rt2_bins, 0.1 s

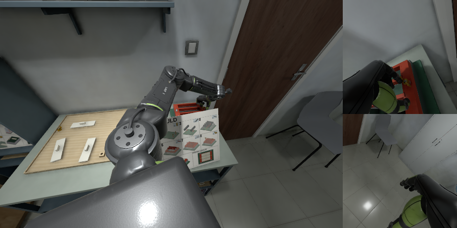R 330 -380 1210, 0 0 -100, 100 1 0, 96, tips 15 -12 123, 21 106 124, 4 106 125, -13 107 122, -28 104 102. L 522 559 908, 1 1 -100, -6 -100 -1, 24, tips 15 -18 124, 15 -70 125, 6 -44 74, -10 -41 66, -21 -39 60. Base. Head 66 43. Camera 54 75 1435, 30 67 -68, 91 -41 0

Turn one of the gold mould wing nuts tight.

0 128 128 128 128 128 128 0 128 128 128 128 128 128 128 128 128 128 128 128 128 128 128 136 125 128 128 128 128 182 128 128 128 128 126 128 128 128 128 128 128 128 128 128 128 128 128 128 128 128
